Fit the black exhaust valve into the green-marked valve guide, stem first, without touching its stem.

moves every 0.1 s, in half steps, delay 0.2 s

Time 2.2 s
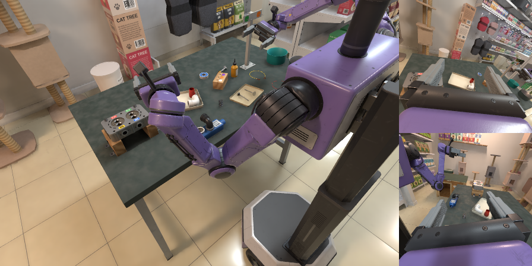C545 R550606500428507431433470568094e651561498 L458582400471507595594483530094e505654368

hold
R498502499506500502500
R495504496513498506500
R492506494524498512500
R489510491535496517500
R486512488546494523500
R483516486556490527500
R480520483565486532500
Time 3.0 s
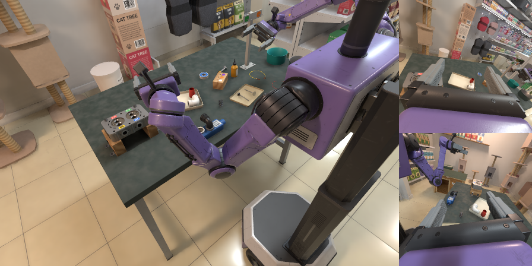C545 R548607499428512432435455561094e650559498 L458582400471507595594483530094e505654368

R479524482571482534500
R480526483574478537500
R480528483575476535500
R483530483575472535500
R483530483574470534500
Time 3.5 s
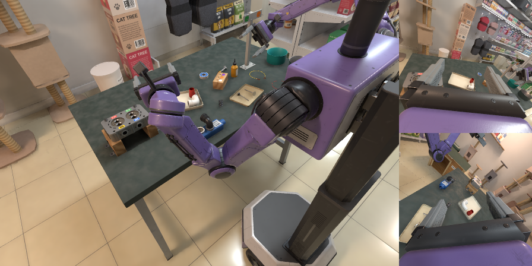C545 R544612495431528433446418521094e647557497 L458582400471507595594483530094e505654368

R483532486572466535500e477486493
R482532487571464534500
R485534487571460534500
R486534488571458531500
R488534490569456530500
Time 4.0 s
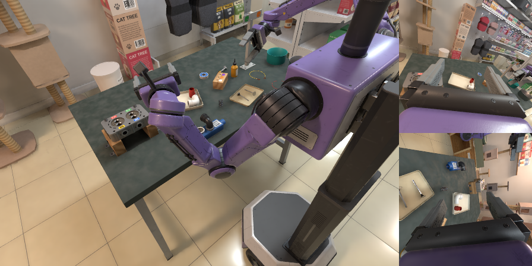C545 R540619492437547438472412462094e642554496 L458582400471507595594483530094e505654368

R489534491568452529500
R491536492563450528500
R491538492562446526500
R492538494560444525500
R492538494561442524500
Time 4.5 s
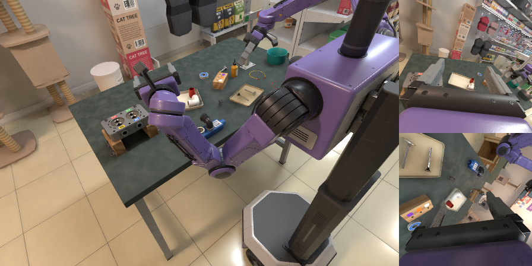C545 R538627490445563445512441420094e637554496 L458582400471507595594483530094e505654368

R494536495560440522500
R497538495558438521500
R497538497554436520500
R497538497551434517500
R498538499549432516500
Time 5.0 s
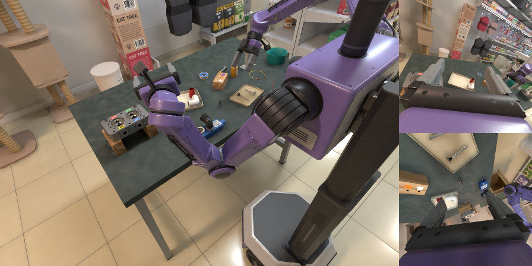C545 R536635489456577454557485419094e632554495 L458582400471507595594483530094e505654368

R498538499549430513500
R500538500548428512500
R500538500546428511460
R500538500542426509460
R502538501539424507464
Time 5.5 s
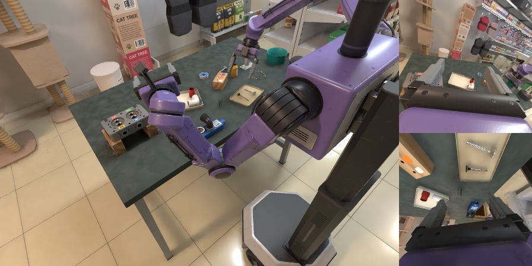C545 R536644488468588465590517460094e625555495 L458582400471507595594483530094e505654368

R503538503539422504500
R503538503536422501500
R503536503534424500500
R503532503528428498500
R503528503523438498500
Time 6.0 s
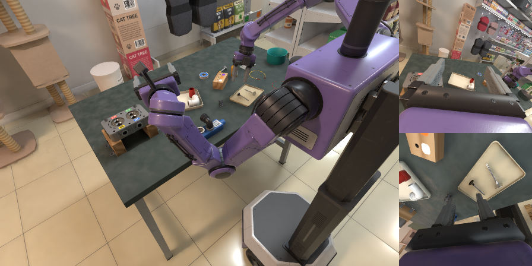C545 R536652489481596477595524522050e618558494 L458582400471507595594483530094e505654368

R503524503518448497500
R503518503513460498500
R502512501510472498500
R500508500506482500500
R500504500
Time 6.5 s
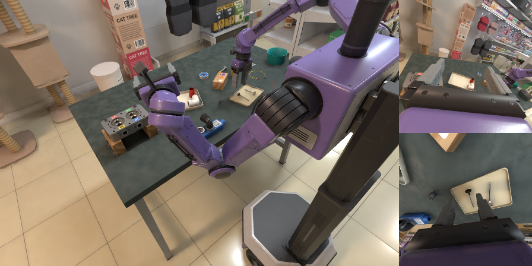C545 R537658489491599486577516562050e614561494 L458582400471507595594483530094e505654368

hold
hold
hold
R501512498501498498484
R501526498
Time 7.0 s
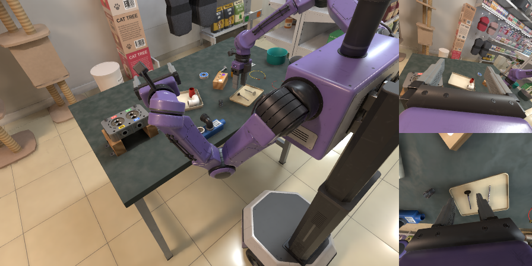C545 R537658489492599488573514567050e613561494 L458582400471507595594483530094e505654368

R501542498500496500500
R500550500500496500500
R501548498500496500500
R500540500
R500528500
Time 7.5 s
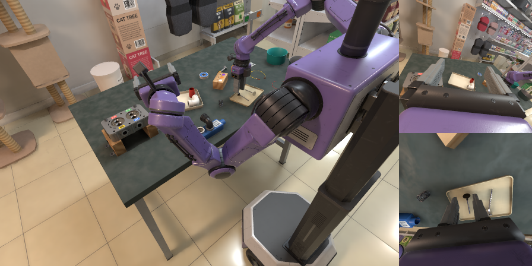C545 R537666489493599488571514569034e610565495 L458582400471507595594483530094e505654368

R500520500
hold
hold
R500502500
hold
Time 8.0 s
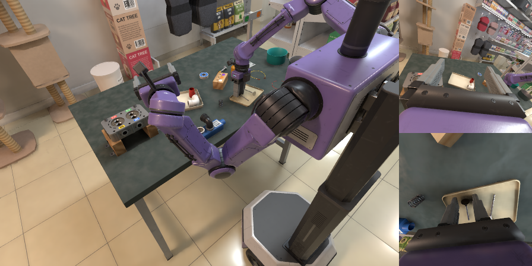C545 R537671489493599488571514569034e609567495 L458582400471507595594483530094e505654368

hold
R500500500500500500466
hold
hold
hold
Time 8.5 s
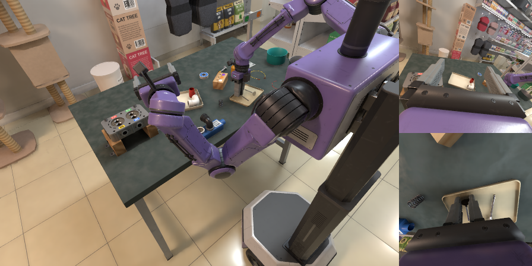C545 R537671489493599488571514569019e609567495 L458582400471507595594483530094e505654368

R501492498
R500478500
R499456502505502504500
R498436506513504506500
R497416510524508512500
R494400516532512514500
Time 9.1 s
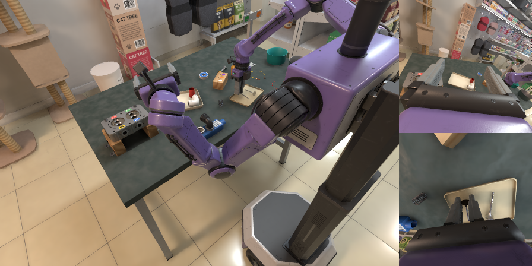C545 R536665489491599491572513569018e611563494 L458582400471507595594483530094e505654368

R492388522538514517500
R489384528541516519500
R487384534541516519500
R485386540541516519500e518422423
R484392544540514518500
